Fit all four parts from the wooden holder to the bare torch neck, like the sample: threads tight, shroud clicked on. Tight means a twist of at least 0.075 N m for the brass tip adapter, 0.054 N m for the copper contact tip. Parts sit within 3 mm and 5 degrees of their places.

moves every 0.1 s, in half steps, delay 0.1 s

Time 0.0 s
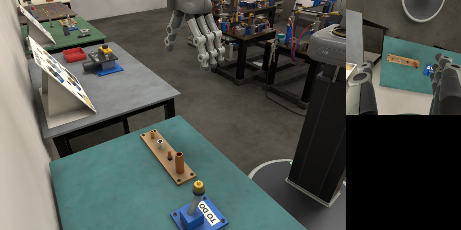C533 R507561424500600500564500423152t500408676i530590678m500590678r470590678e595455451

hold
Ri500503499r500503499
Ri500513494r500513494
Ri500520490r500520490
Ri500527483r500527483
Ri500521485r500521485
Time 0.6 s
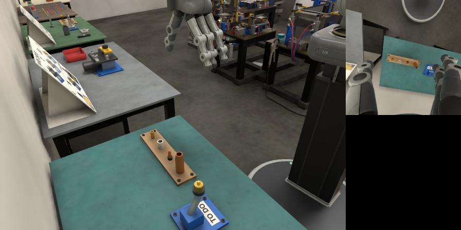C533 R507561424500600500564500423152t500408676i530606671m500590678r470606671e595455451

Ri500513489r500513489
Ri500507494r500507494
hold
Rt500501500m500499500
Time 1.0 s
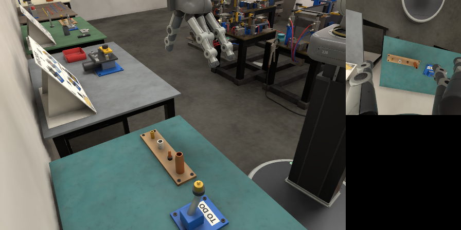C533 R507561424500600500564500423152t500407676i530625657m500590678r470625657e595455451

R496504499t500509500m500491500
R486512500500502500500t500512500m500488500
R474522499500510500500t500511499m500489499
R464530499500520500500t500509499m500490499
R457540499498528499500t500507500m500489500
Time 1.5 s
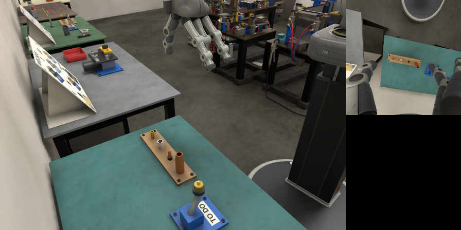C533 R504563424500600500561500421136t500419676i530625657m500578678r470625657e592457451

R451548497497534500500t500507500m500488500
R448554498497538500500t500507500m500488500
R450556499497540500500t500507500m500488500
R452558498499540502500t500508500m500488500
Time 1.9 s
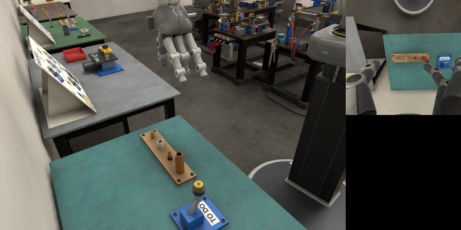C533 R494574423501600498539498408113t500427676i530625657m500564678r470625657e580466448

R455560498499538502500t500508499m500488500
R458564497497538500500t500509499m500488500
R461566500496540502500t500509500m500488500
R466566500498540503500t500510500m500488500
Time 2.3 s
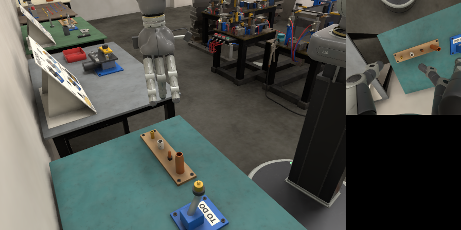C533 R484587423502600497509497400090t500436676i530625657m500549678r470625657e570477445

R470568498498540503500t500510500m500488500
R473568496498538503500t500510500m500488500
R478566500498536503500t500511500m500488500
R484560501499532502500t500512500m500489500
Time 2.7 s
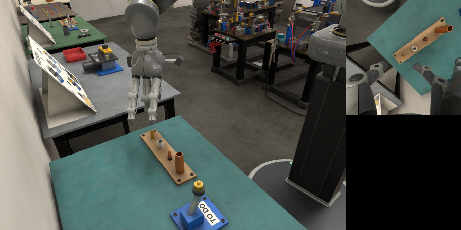C533 R476602423500600496479496402064t500447676i530625657m500534678r470625657e563487443

R490554500499530502500t500512500m500495500
R494548498498526503500t500512500m500496500
R496540499498520503500t500512500
R500530500499516502500t500512500m500498500
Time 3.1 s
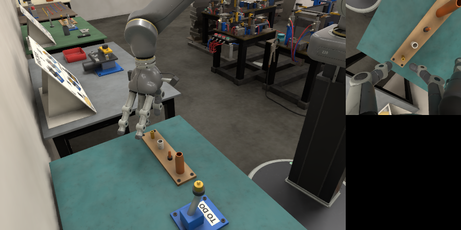C533 R474615423498600495456495410042t500460676i530625657m500525678r470625657e559495441

R500522500499512502500t500505500
R500514500499506502500t500505499i500497503m500489497r500497503
R502506501500502500500t500504500i500500501m500499500r500500501
Rt500506499i500499501m500493498r500499501
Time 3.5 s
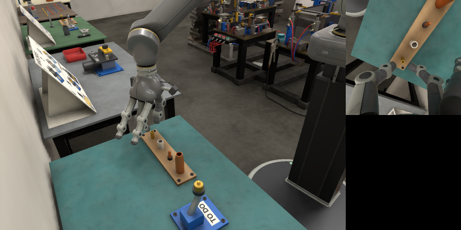C533 R474620423497600494448494415028t500470676i530624657m500521678r470624657e557497440

R500498500t500513496i500496503m500486494r500496503
Rt500502500i500500499m500501500r500500499
Ri500505496m500509503r500505496
R500504500i500509492r500509492
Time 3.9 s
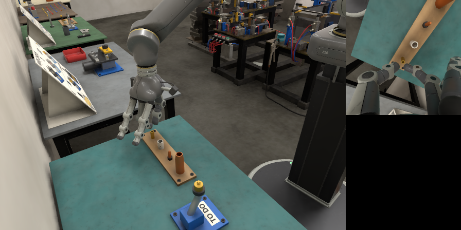C533 R474620423497600495448494415009t500478674i530618663m500511674r470618663e557497440

R500516500500498500500i500505496r500505496
R500528500500496500500i500503497r500503497
R498532499
R498528499m500501500
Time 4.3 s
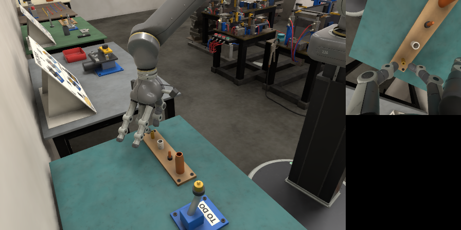C533 R474624423497600495449494414024t500475675i530624658m500522678r470624658e556499440

R500524500
R500516500
hold
hold
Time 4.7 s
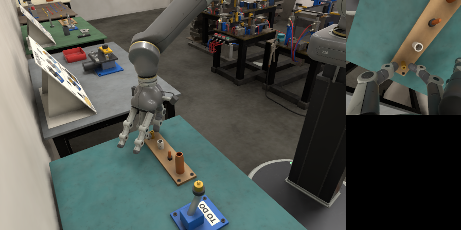C533 R473629423497600495450494414025t500475675i530625656m500523678r470625656e555503440

Rm500499500
R500500500500498500500t500504500m500495500
hold
Rt500504500m500495500
Rt500504500m500495500
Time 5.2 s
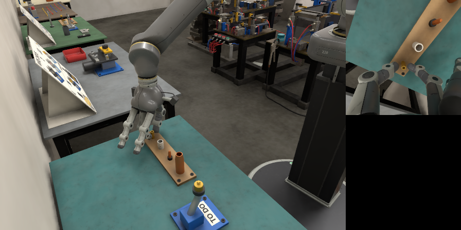C533 R473629423497600494450494413019t500477675i530625656m500520678r470625656e555503440

Rt500504500m500495500
Rt500504500m500495500
Rt500504501m500499500
Rt500502499i500498501m500495497r500498501
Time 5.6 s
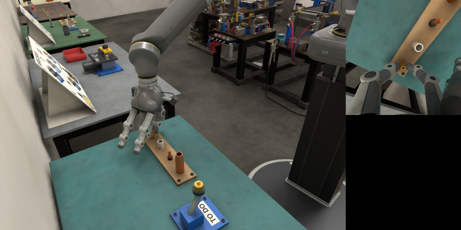C533 R473629423497600494450494413011t500481676i530625656m500515679r470625656e555503440

Rt500506497i500493506m500488494r500493506
Rt500509495i500493506m500481492r500493506
R500492500t500510496i500492506m500483493r500492506
R500476500i500492506r500492506
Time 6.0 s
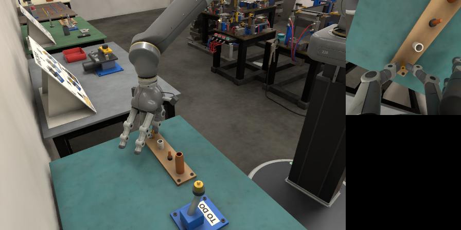C533 R473629423497600494450494413008t500482675i530620661m500513677r470620661e555503440

R503456495500492500500i500492506r500492506
R508440486500480500500i500492505r500492505
R514430466500464500500i500492505r500492505
R523428443500448500500i500492505r500492505
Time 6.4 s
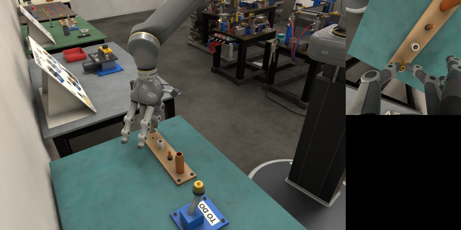C533 R474620421497600494457493410008t500482675i530610668m500513677r470610668e557497440

R531432421501436498500i500492505r500492505
R537440409501432498500i500492504r500492504
R540450401501432498500i500493503r500493503
R543458396501430498500
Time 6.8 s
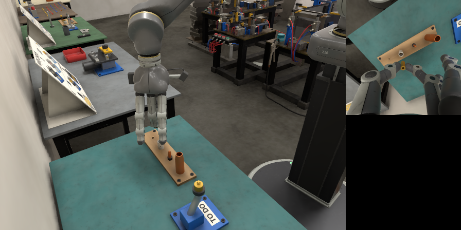C533 R480606405500600494502494400008t500482675i530600674m500513677r470600674e563489438

R543462393500430500500t500510496i500497501r500497501
R543468393500432500500
R543474393500432497500
R543478393500432497500
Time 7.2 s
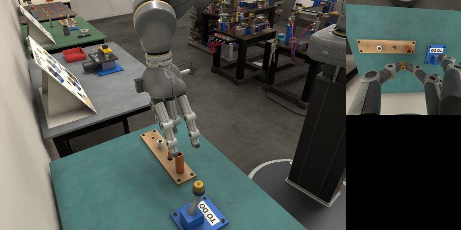C533 R490597382503600495553494415008t500482675i530595676m500513677r470595676e566486430

R543480393500432500500
R544482394500434500500
R540488404500442500500
R533494418500450500500
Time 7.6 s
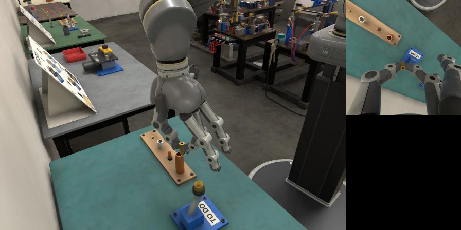C533 R500592359506600497588494453008t500482675i530595676m500513677r470595676e568491420

R525498440500460500500
R518500457498472499500
R510502475498484499500
R504502491
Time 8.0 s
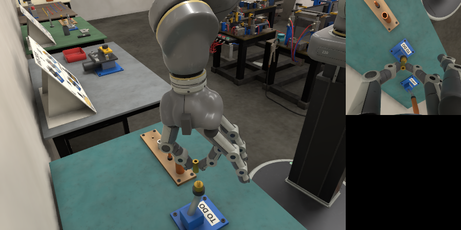C533 R506592344506600499598494483008t500482675i530595676m500513677r470595676e569496412

hold
hold
R500500500
R501512498500500503500
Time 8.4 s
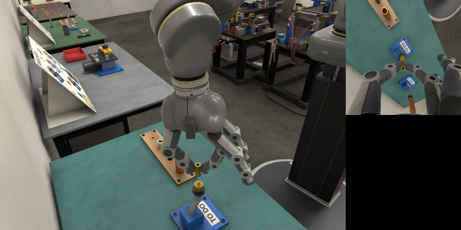C533 R506592343507600499599493486008t500482675i530595676m500513677r470595676e569497411

R503522500m500485494
R504522501500496503500
R502516501499490502500
R499508502500482500500
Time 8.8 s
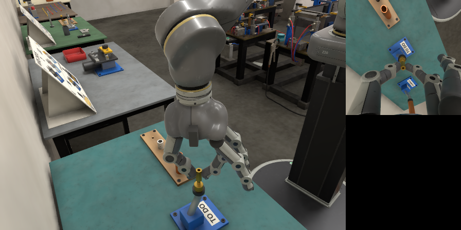C533 R507596343505600500599495488008t500482675i530595676m500513677r470595676e569497411

R499506502500476500500
R500504500500470500500
R500502500500466500500
R500502500500470500500
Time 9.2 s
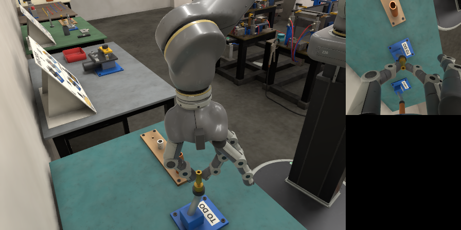C533 R507597343505600501600495508008t500482675i530595676m500513677r470595676e568498411

R500502500500476500500
R500502500500492500500
R500502500500506500500
hold
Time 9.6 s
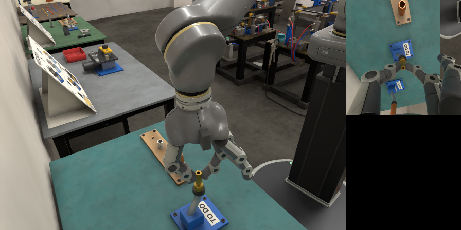C533 R507598343505600501598495520008t500482675i530595676m500513677r470595676e568499411

hold
hold
R502502501
R500504500500506500500
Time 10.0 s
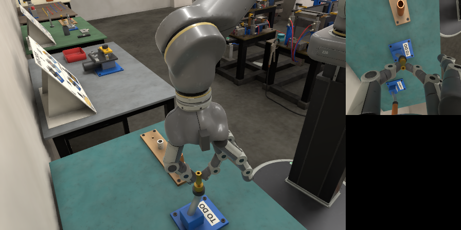C533 R507598343505600501598495519008t500482675i530595676m500513677r470595676e568499411

R500502500500530500500
R500502500500556503500
R500502500500578503500
R500502500500592503500
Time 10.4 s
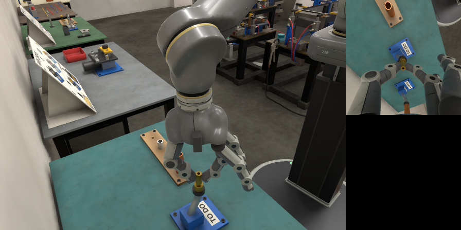C533 R507598343504600500599496488007t500483675i530595676m500513677r470595676e568498411

R500502500500598503500
R500500500500600503500
R500500500502600501500
R500502500502600501500
